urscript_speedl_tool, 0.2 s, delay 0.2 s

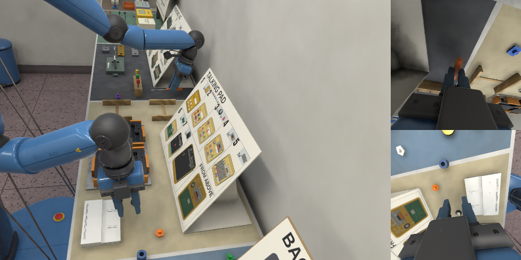R -92 589 471, 15 99 -2, -97 15 -20, 29. L -26 620 1156, -33 94 -9, 26 0 -97, 13. Base. Camera 667, 7 58 81, 99 -12 0

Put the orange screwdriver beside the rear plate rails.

speedl(in_tool([0.000, 0.000, 0.000, 0.00, 0.00, 0.00]), a=5) # right
rq_move(177) # right
speedl(in_tool([0.017, 0.000, 0.043, 0.00, 0.00, 0.00]), a=5) # left
rq_move(255) # left
set_base([0.000, 0.000, 0.00])
